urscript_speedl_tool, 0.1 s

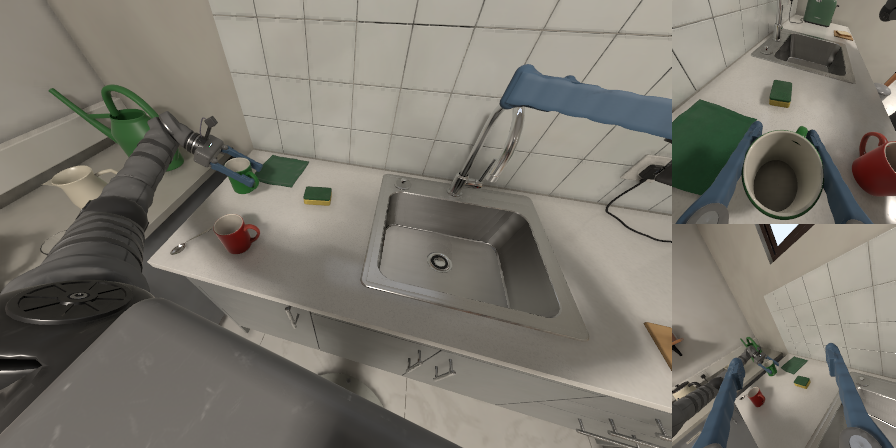R 226 90 266, -57 7 82, 81 22 55, 124. L -273 453 608, 83 56 -8, -9 0 -100, 67. Camera 563, 0 76 65, 100 0 0

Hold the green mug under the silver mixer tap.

speedl(in_tool([0.000, 0.000, 0.000, 0.00, 0.00, 0.00]), a=5) # right
rq_move(0) # right
speedl(in_tool([-0.051, -0.003, 0.085, 0.00, 0.00, 0.00]), a=5) # left
rq_move(137) # left
